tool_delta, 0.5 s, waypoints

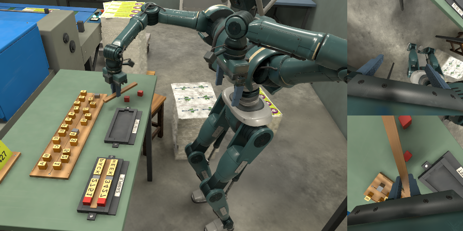R -241 692 1038, -4 100 6, 77 7 -63, 19. L 182 447 697, 0 100 0, -27 0 96, 110. Base. Camera 1639, 2 62 79, 100 -4 0

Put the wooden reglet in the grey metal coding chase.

R442595493504497458494 L500500500
